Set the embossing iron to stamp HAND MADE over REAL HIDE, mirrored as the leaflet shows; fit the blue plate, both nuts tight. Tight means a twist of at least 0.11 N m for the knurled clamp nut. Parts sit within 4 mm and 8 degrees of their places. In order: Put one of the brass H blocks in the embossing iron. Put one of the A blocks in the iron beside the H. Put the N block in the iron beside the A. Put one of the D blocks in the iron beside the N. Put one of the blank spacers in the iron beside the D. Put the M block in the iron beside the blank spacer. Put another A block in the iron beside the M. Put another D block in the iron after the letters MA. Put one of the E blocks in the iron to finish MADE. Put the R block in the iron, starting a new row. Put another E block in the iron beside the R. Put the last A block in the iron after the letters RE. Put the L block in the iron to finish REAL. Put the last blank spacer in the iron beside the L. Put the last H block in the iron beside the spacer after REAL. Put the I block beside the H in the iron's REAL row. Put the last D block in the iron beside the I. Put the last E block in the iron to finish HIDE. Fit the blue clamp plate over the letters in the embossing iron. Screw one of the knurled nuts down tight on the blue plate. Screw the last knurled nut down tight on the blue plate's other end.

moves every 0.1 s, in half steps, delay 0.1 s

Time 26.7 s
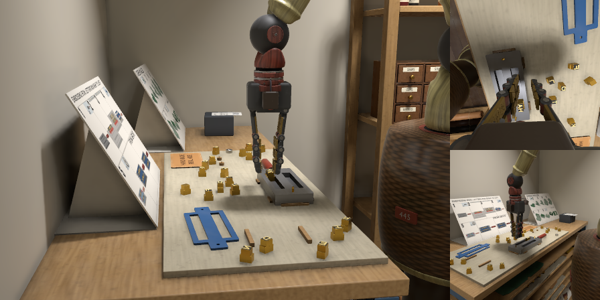C513 R522568508500600501400500499026e586418524

R476496378497518500500
R476496378497516500500
R475496376497516500500
R475496376497518500500
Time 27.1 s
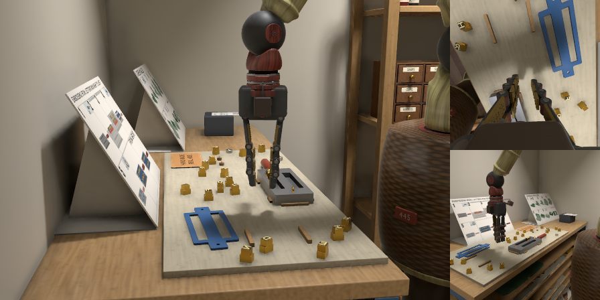C513 R517568482501600501401501511026e582422511

R475496376497518500500
R476498378497518503500
R474498378497518503500
R475502379497516500500
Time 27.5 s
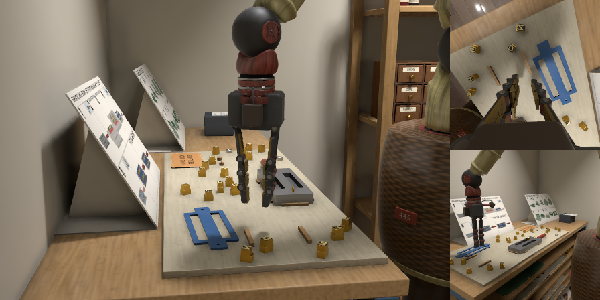C513 R512568455501600501403500524026e579429498

R474508386497516500500
R482520416497512500500
R491526448497508500500
R496516480
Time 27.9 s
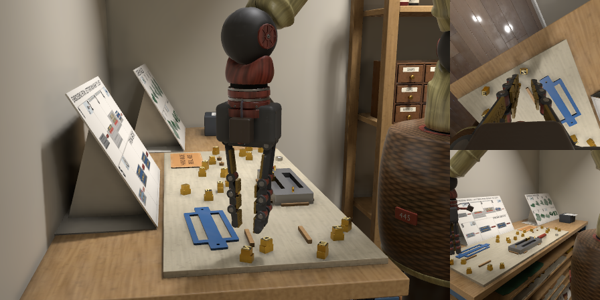C513 R508570432501600502406500534026e574439485

hold
hold
hold
hold
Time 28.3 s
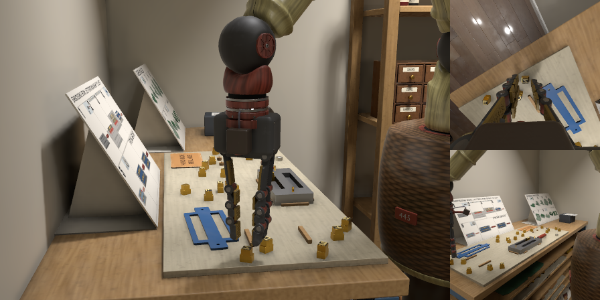C513 R507573429501600501407501536026e573441483

hold
R497498503
hold
hold
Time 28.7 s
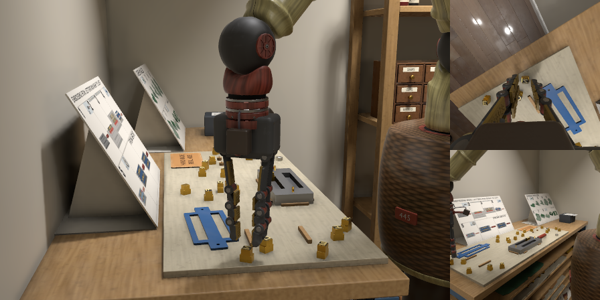C513 R507573429501600500407501536026e573441483

R502496504
hold
hold
R503506503
R503520503500502500500
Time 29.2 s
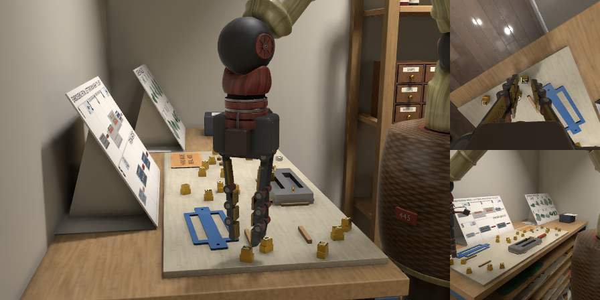C513 R507573429501600500407501536026e573441483

R503526503
R500520503499502501485
R502508504
hold
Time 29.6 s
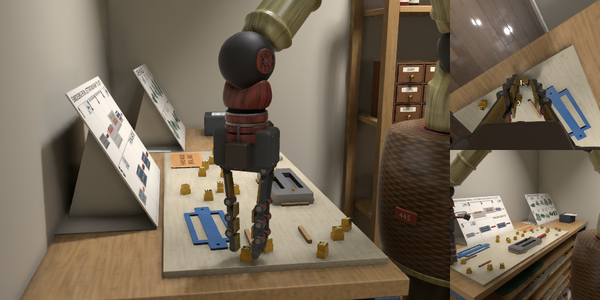C513 R507578429500600500407500537026e572444482

hold
hold
hold
hold
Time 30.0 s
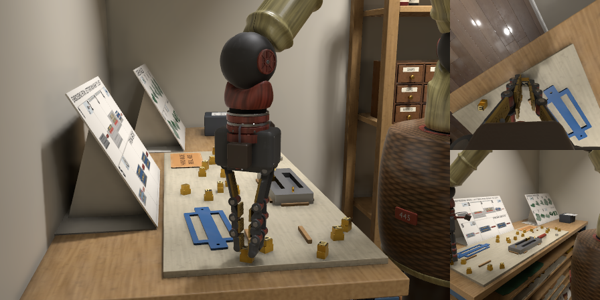C513 R507578430500600500407500537014e572444482

R500486500500500500495
R501466501
R503448514500498500500
R509440535500494500500
R514450565500490500500
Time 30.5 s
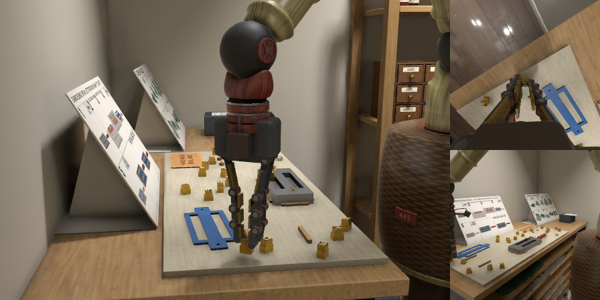C513 R508573430500600500407500537014e574440484

R521466598501486499500
R525484618501484499500
R525492621500482500500
R528498621501482499500
